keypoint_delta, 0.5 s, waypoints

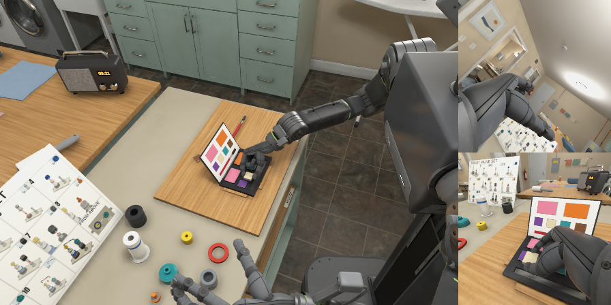R 5 810 649, -26 75 -60, -92 0 40, 12, tips 12 22 105, 12 56 106, 5 37 55, -8 35 49, -18 34 45. L -52 411 184, -63 -10 77, 72 29 62, 81, tips 13 10 103, 18 -89 104, 3 -89 105, -11 -90 102, -24 -88 86. Base. Camera 862, -5 73 68, 100 7 0

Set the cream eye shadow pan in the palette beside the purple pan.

R497513521488500505510500495t501506499i501492498m500500502r500500500l500500501 L500500500 B500500500
